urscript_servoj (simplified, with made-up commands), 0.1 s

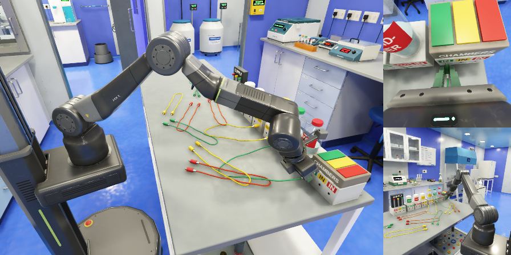R joints 39 64 43 22 45 -41, 672 -505 39, 54 -10 -83, -19 -98 -1, 13. Torso joints 469. Base. Camera 126 -812 547, 37 77 -53, 90 -44 -2
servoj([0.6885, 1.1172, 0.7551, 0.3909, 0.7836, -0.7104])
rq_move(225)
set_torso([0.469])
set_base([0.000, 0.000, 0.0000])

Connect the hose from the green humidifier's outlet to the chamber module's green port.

servoj([0.6834, 1.1350, 0.7253, 0.4134, 0.7552, -0.7209])
rq_move(255)
set_base([0.000, 0.000, 0.0002])
